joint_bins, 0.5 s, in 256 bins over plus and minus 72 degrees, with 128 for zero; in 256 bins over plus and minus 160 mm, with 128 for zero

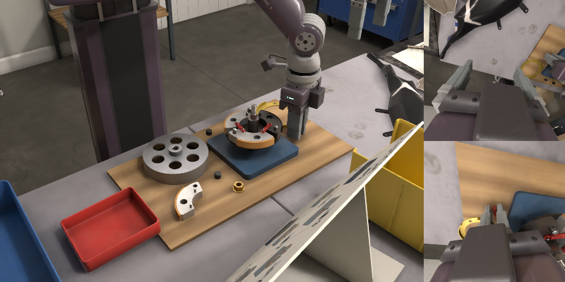R joints -42 85 13 38 0 44 20, 455 164 26, 1 0 -100, 38 -92 0, 14. L joints 31 34 25 93 0 26 -21, 403 400 192, 1 1 -100, 18 -98 -1, 94. Torso joints 788. Base. Camera 1022 -412 596, -68 42 -60, 54 84 -2

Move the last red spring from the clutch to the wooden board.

134 90 142 157 129 123 173 39 128 128 128 128 128 128 128 255 128 128 128 128
